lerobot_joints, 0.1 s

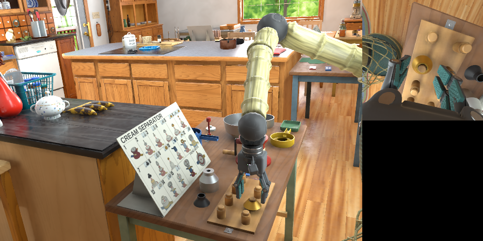R joints 116 -8 65 105 -69 -58 10, 484 298 70, 0 -1 -100, 100 4 0, 66. Torso joints 527. Base. Camera 206 1205 668, 47 -82 -34, -88 -48 -7
{"j1.pos": 116.1, "j2.pos": -8.4, "j3.pos": 65.5, "j4.pos": 105.2, "j5.pos": -69.0, "j6.pos": -58.4, "j7.pos": 9.6, "grip.pos": 59, "t1.pos": 526.9, "forward.pos": 0.0, "left.pos": 0.0, "turn_left.pos": 0.0}

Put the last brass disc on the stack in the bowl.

{"j1.pos": 115.9, "j2.pos": -8.6, "j3.pos": 65.1, "j4.pos": 105.3, "j5.pos": -69.4, "j6.pos": -57.9, "j7.pos": 9.7, "grip.pos": 59, "t1.pos": 526.6, "forward.pos": 0.0, "left.pos": 0.0, "turn_left.pos": 0.0}
